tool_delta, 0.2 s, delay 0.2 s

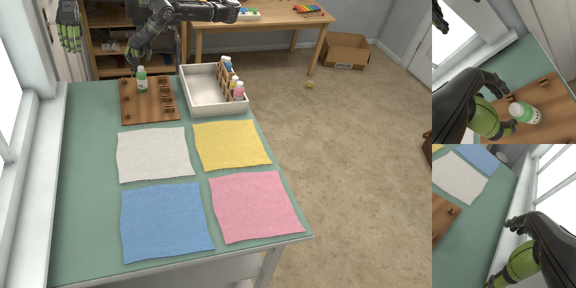R -456 620 1127, 0 100 0, 18 0 -98, 96, tips 15 -12 123, 21 106 124, 4 106 125, -13 107 122, -28 104 102. L -254 723 1196, 1 100 0, 93 -1 37, 44, tips 15 -18 124, 24 -76 125, 6 -76 125, -10 -40 66, -22 -39 60. Base. Camera 1682, 5 70 71, 100 -7 0

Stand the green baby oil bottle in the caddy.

R500500500t500500500 L500501509500500500497t500497500i500502500m500502500r500500500l500500500 B500500500
